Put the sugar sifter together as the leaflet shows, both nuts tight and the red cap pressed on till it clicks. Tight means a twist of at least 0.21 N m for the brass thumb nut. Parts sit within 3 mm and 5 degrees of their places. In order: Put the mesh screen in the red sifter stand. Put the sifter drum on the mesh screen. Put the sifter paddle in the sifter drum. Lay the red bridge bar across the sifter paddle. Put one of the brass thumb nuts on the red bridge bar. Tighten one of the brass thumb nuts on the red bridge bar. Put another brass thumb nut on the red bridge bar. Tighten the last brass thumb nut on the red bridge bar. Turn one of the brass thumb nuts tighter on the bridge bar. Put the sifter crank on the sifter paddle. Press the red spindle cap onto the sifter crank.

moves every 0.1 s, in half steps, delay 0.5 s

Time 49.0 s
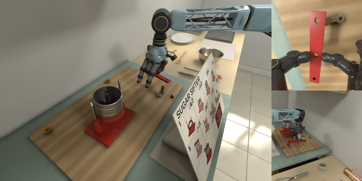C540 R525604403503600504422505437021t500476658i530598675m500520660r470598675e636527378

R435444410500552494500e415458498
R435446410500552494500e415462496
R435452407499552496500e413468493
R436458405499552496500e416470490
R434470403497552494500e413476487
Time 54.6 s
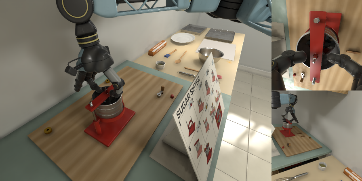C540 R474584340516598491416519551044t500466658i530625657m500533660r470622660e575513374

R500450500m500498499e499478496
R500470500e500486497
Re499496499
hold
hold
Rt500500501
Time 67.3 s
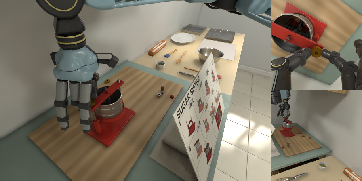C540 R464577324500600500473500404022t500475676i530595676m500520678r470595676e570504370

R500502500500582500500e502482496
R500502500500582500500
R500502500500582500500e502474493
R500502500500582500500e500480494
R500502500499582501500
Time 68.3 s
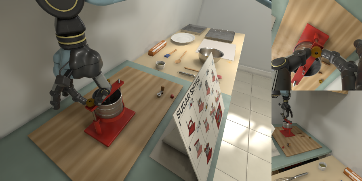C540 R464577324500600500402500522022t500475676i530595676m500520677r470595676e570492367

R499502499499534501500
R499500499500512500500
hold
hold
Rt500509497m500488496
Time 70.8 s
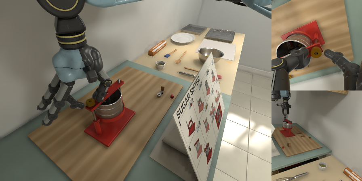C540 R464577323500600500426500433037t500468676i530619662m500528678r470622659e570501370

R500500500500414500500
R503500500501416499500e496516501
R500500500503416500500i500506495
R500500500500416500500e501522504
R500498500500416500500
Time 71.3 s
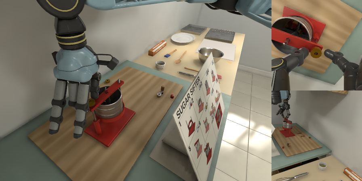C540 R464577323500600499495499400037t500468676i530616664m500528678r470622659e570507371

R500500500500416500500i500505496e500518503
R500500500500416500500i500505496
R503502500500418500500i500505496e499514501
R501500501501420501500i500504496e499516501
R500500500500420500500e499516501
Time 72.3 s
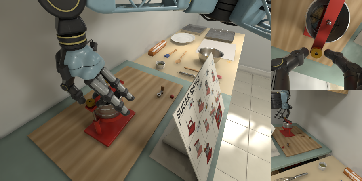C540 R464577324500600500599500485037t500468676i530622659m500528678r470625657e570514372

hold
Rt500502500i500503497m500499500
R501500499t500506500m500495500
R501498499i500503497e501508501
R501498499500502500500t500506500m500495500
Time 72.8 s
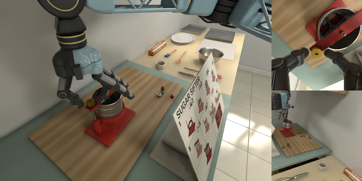C540 R464577324500600500596500530037t500469676i530622660m500528678r470625657e569516372

Rt500506500m500495500
R500500500500502500500t500506500m500495500
R500500500500504500500t500500499m500495500
R501500501500522500500t500505498i500503497m500494498r500499501
R500500500500544500500t500510496i500499500m500487495r500494505e499492499
R500500500500564500500t500515494i500496503m500480491r500493506e499492499
R500500500500578500500i500494505r500492506e501486499
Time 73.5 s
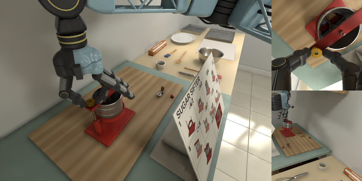C540 R464577323500600500596500529024t500475676i530621660m500522678r470625657e569517372

R501498499500584500500t500515495i500495504m500480492r500492506e501486499
R501498499500584500500i500496502r500492506e501486499
R501498499500584500500i500497502r500492505e501486499
R501498499500586500500i500498502r500492505e500482497
R500498500500586500500i500494504r500492505e500482497
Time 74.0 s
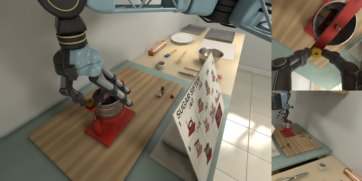C540 R464577324500600500600500500020t500477676i530616665m500520678r470620661e569516372

R500498500500586500500i500497502r500492505e500482497
R501498499500584500500i500499500r500492505e501486499
R501498499500584500500i500504497r500493504
R501498499500584500500e499482496
R500498497500586500500
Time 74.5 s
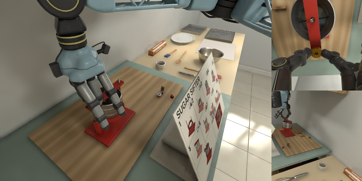C540 R464577323500600500565500424020t500477676i530610669m500520678r470607670e570511372

R499500499499586501500e503482497
R500498497499584501500e500486497
R501498499500584500500
R499500499500586500500e497480494
R499498499500586500500
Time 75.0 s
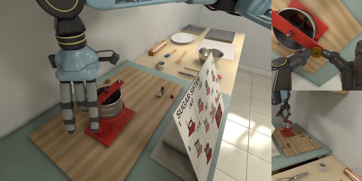C540 R464577323500600500500500400020t500477676i530602674m500520678r470598675e570507371

R499498499499584501500e502482496
R500500497499584501500e502482496
R499498499499586501500e502482496
R499498499500586500500
R499500499500584500500e502474493
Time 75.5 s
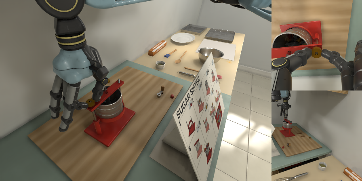C540 R464577324500600501429501429020t500477676i530602674m500520678r470597676e570501370

R499500499500584500500e499478493
R499498499499586501500
R499498499499586501500e500474492
R499498499500580500500
R499500499500574500500e496478490
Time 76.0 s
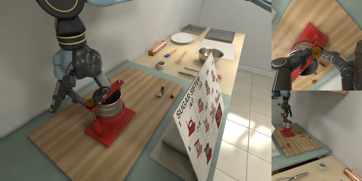C540 R464577324500600500400500500020t500477676i530602674m500520678r470597676e570495368

R499498499500556500500
R499498499499526501500
hold
hold
Rt500511496i500505497m500485494
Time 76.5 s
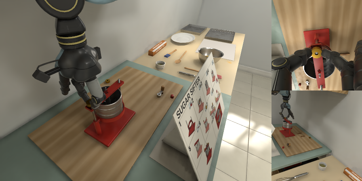C540 R464577324500600500429500570020t500477676i530602674m500520678r470597676e570488366

Rt500504499i500502499m500495498
Rt500499500i500500501m500500501
R499498499500492500500m500501500
R499498499500470500500t500499500e498512504
R499500499500446500500t500499500m500500499
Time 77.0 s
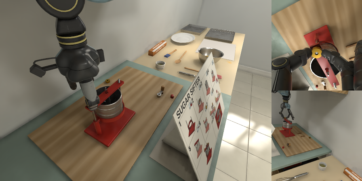C540 R464577324500600500448500586020t500477676i530602674m500520678r470597676e570486365

R500500500500428500500t500497499i500504497m500502499r500505497e501526510
R500500500500420500500t500493499i500511493m500506499r500513493e498530510
R500500500500416500500t500493500i500516489m500507500r500517490e499534511
R500500500500414500500t500496500i500516488m500504500r500516489
R500500500500414500500t500499500r500512491e498526507
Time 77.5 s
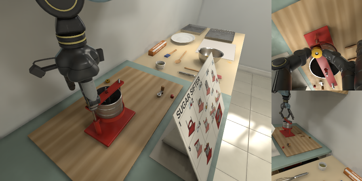C540 R464577323500600500437500577025t500475676i530602674m500523678r470597676e570488366

R500500500501414501500r500511491e498528507
R500502500503416500500i500505496e498526507
R501500499501416499500i500505496
R500500497500414500500i500505496r500502498e496522504
R500500500500414500500e501526507
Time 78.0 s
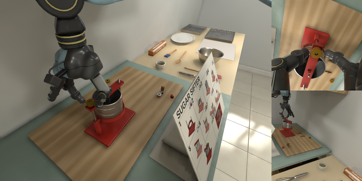C540 R464577323500600499401500513037t500469676i530618663m500529678r470615665e570495368

R501500501500416500500r500501499e500524506
R501498499501416499500e498520504
R501500499501416499500
R500502500500414500500e497518503
R500500500500414500500e498522504
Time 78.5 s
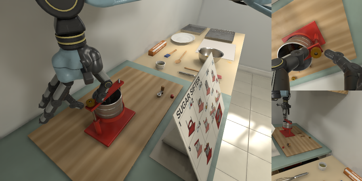C540 R464577323500600500421500439037t500469676i530623658m500529678r470624658e570502370

R501500499500416500500e497520503
R501500499500416500500e500516503
R500500500500416500500e500518503
R501500501501414501500e500518503
R500500500501414501500e500518503
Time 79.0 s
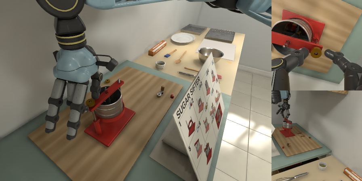C540 R464577323500600500480500402037t500469676i530625657m500529678r470624657e570506371

R500500500500416500500
R500500500501418499500e494512500
R500500500501420499500
R500500500500420500500e499514501
R500500500500418500500e499516501
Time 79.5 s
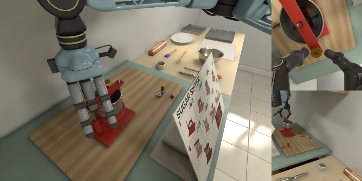C540 R465577323500600500562500421037t500469676i530625657m500529678r470624657e570512372

R500500500500420500500e499516501
R500500500500426500500e499516501
R500500500500450500500
hold
hold
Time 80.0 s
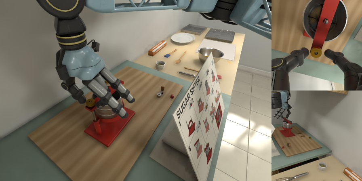C540 R465577323500600500597500478037t500469676i530625657m500529678r470624657e569514372

hold
R501498501
Rt500504500m500496500
R501498501500502500500
Rt500505500m500496500
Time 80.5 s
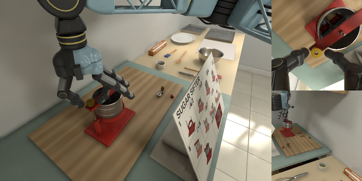C540 R464577323500600500595500530037t500469676i530625657m500529678r470624657e569517372

R500500500500502500500t500504500m500496500
R500500500500506500500t500504500m500496500
R500500500500526500500t500499500m500496500
R501500499500548500500m500496500e503492500
R503500500500568500500t500503499m500497499e503494500
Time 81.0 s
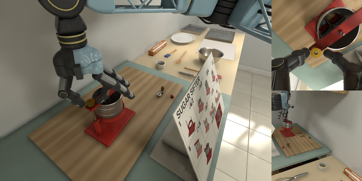C540 R465577324500600500596500529031t500472676i530625657m500526678r470624657e569517372

R500500500500580500500t500509498i500496503m500491497r500495504e503492500
R500500500500584500500t500514496i500493506m500484494r500493506e503490500
R499500499500584500500t500514495i500493506m500483493r500492506
R500500500500586500500t500514495i500492506m500482493r500492506e501486499
R500498500500586500500i500492506r500492506
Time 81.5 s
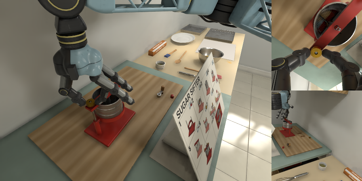C540 R465577323500600500600500504026t500472676i530625657m500522678r470624657e570516372

R500498500500584500500i500492506r500492505e501488499
R501498499500584500500i500492505r500492505
R500500500500586500500i500492505r500492505e501488499
R500498500500586500500i500493504r500492505
R500498500500584500500i500492504r500492505e504484499
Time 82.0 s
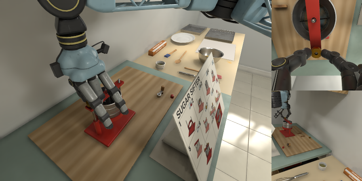C540 R465577323500600500574500433020t500476675i530615665m500519677r470615664e570512372

R500500500500584500500r500491504
R500500500500586500500i500494503e503482497
R500498500500586500500i500495502r500496502e503482497
R500500500500584500500e503484497
R500500500500584500500
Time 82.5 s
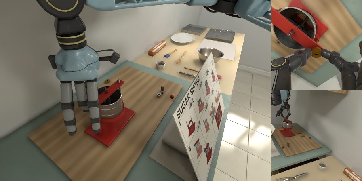C540 R464577323500600500497500400020t500476675i530603673m500520677r470601673e570507371

R500498500500586500500e502478496
R500498500500586500500
R501500501499584501500e506482497
R501498501500584500500e502484496
R501498501500586500500
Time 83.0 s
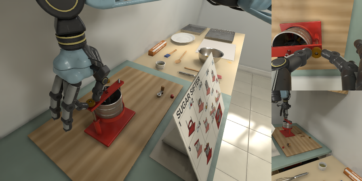C540 R464577323500600500433500426020t500476675i530595676m500520677r470595676e570503370

R500500500500586500500e502472493
R500498500500584500500e502476493
R501500501500584500500
R501498501500584500500e503472492
R501498501500580500500
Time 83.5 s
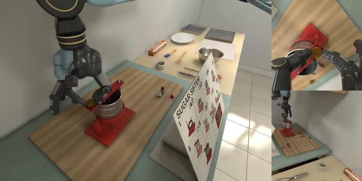C540 R464577324500600500400500495020t500477675i530595676m500520677r470595676e570497369

R501500501500574500500e502478493
R503498500500550500500
hold
R501500501500504500500
hold
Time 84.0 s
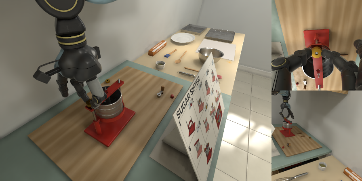C540 R464577324500600500426500567020t500477675i530595676m500520677r470595676e570490367

hold
R501498501t500511496m500483493
R501496501500496500500t500505499m500492498
Rt500499500m500500501
R503498500500492500500m500501500
